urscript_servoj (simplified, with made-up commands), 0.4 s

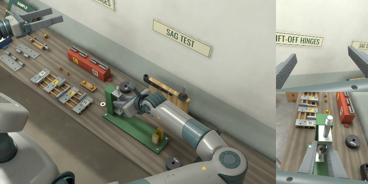R joints 92 40 -99 120 -87 33 -7, 538 27 127, 9 76 -65, 99 -12 0, 23. L joints 33 69 11 144 63 -62 -120, 534 327 434, 93 -37 -7, -32 -88 35, 128. Torso joints 638. Base. Camera -53 -544 1196, 49 39 -78, 62 -79 -1
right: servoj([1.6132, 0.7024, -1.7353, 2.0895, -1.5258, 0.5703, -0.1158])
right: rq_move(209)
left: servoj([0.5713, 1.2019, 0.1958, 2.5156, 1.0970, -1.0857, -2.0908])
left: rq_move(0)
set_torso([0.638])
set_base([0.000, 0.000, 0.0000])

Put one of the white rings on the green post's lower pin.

right: servoj([1.6097, 0.6769, -1.7552, 2.0720, -1.5484, 0.5956, -0.0969])
right: rq_move(219)
set_base([0.000, 0.000, 0.0003])
